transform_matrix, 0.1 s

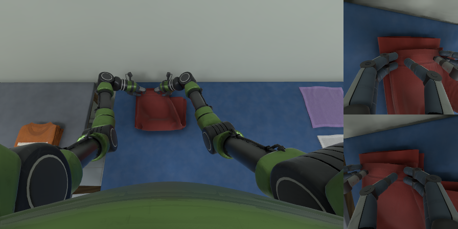R 614 64 838, 23 34 -91, 9 -94 -33, 12, tips 0 -15 145, 12 15 147, -12 12 146. L 614 187 838, 24 -34 -91, -8 -94 33, 12, tips 0 16 146, 12 -14 147, -12 -13 146. Base. Head 0 66. Camera 90 1 1694, 41 0 -91, 0 -100 0
right matrix: 0.968 0.094 0.234 0.614 0.009 -0.939 0.343 0.064 0.252 -0.329 -0.910 0.838; gripper: 0.012; thumb: 0.000 -0.015 0.145; index: 0.012 0.015 0.147; middle: -0.012 0.012 0.146
left matrix: 0.967 -0.082 0.241 0.614 0.004 -0.941 -0.339 0.187 0.254 0.329 -0.910 0.838; gripper: 0.012; thumb: 0.000 0.016 0.146; index: 0.012 -0.014 0.147; middle: -0.012 -0.013 0.146
base: 0.000 0.000 0.000
head: 0.001 1.153

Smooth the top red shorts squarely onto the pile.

right matrix: 0.967 0.096 0.237 0.619 0.009 -0.939 0.343 0.064 0.256 -0.329 -0.909 0.835; gripper: 0.019; index: 0.012 0.014 0.146; middle: -0.012 0.026 0.150
left matrix: 0.967 -0.083 0.243 0.620 0.005 -0.941 -0.339 0.187 0.256 0.329 -0.909 0.835; gripper: 0.018; thumb: 0.000 0.016 0.145; index: 0.012 -0.015 0.146; middle: -0.012 -0.025 0.149
head: -0.001 1.154
